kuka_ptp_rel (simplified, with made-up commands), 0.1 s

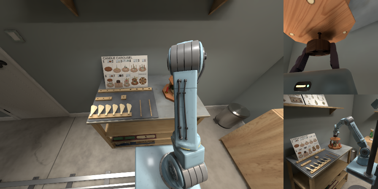R joints -12 32 -37 94 17 42 -24, 644 -145 211, 39 -16 -90, 37 93 -1, 57. Torso joints 493. Base. Camera 19 181 660, 68 -3 -73, -5 -100 0

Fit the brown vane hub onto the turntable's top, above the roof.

PTP_REL {A1 0.12, A2 0.18, A3 0.19, A4 0.12, A5 0.25, A6 -0.35, A7 -0.01}
GRIP(44.9)
